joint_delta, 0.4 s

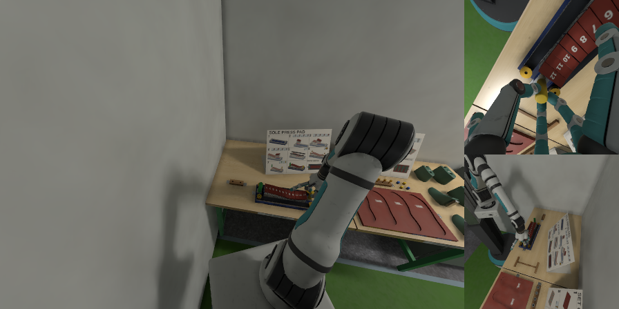R joints 49 29 113 0 37 -10, 378 -372 891, 0 -1 -100, 78 -63 1, 15, tips 0 -15 146, 109 -36 131, 9 13 146, -9 13 147, -112 -36 130. Torso joints 683. Base. Camera 22 166 1634, 70 -16 -69, -23 -97 0

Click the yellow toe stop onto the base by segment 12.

R500513500500488500485t500527481i502499498m486480484r515479483l500500500 B500500500
